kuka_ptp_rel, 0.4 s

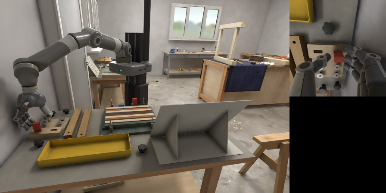R joints -23 70 -19 47 -4 73 25, 794 185 922, 6 -4 -100, 81 -58 7, 42, tips 0 -34 176, 30 31 178, 0 31 178, -30 32 178. Torso joints 853. Base. Camera 908 1037 1353, -69 -62 -37, -68 73 3

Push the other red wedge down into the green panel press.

GRIP(26.0)
SET_thumb({thumb_x 0.0, thumb_y 6.0, thumb_z -0.9})
SET_index({index_x 0.0, index_y -7.1, index_z 0.1})
SET_middle({middle_x 0.0, middle_y -10.5, middle_z 0.1})
SET_ring({ring_x 0.0, ring_y -10.5, ring_z 0.1})
